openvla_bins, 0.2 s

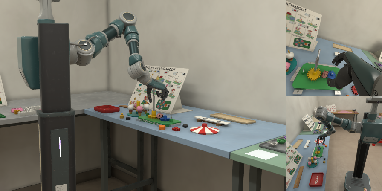R 70 17 1831, 5 86 50, 92 -24 32, 53, tips 15 13 125, 24 81 125, 6 81 125, -10 40 66, -21 39 60. Base. Camera 424, 0 -99 -15

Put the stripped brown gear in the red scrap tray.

132 151 134 152 147 128 142 128 128 128 128 128 128 128 128 128 128 128 128 128 128 128 128 128 128
